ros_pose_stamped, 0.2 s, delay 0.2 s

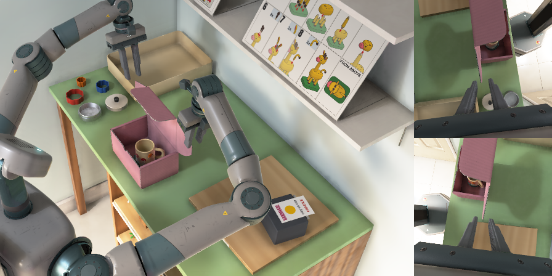R 628 -63 235, 6 22 -97, 97 -26 0, 30. L 729 314 235, -6 -22 -97, -97 26 0, 31. Base. Camera -326 -885 1497, 55 45 -70, 66 -75 4
right_pose: {position: {x: 0.6279, y: -0.0630, z: 0.2350}, orientation: {x: -0.789, y: -0.604, z: -0.090, w: 0.071}}
right_gripper: {position: 0.0302}
left_pose: {position: {x: 0.7292, y: 0.3139, z: 0.2348}, orientation: {x: 0.604, y: -0.789, z: 0.068, w: 0.089}}
left_gripper: {position: 0.0311}
base: {forward: 0.0000, left: 0.0000, turn_left: 0.000}

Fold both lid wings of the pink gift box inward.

right_pose: {position: {x: 0.6292, y: -0.0555, z: 0.2096}, orientation: {x: -0.791, y: -0.600, z: -0.090, w: 0.070}}
left_pose: {position: {x: 0.7322, y: 0.3075, z: 0.2082}, orientation: {x: 0.601, y: -0.791, z: 0.067, w: 0.090}}
base: {forward: 0.0000, left: -0.0001, turn_left: 0.000}
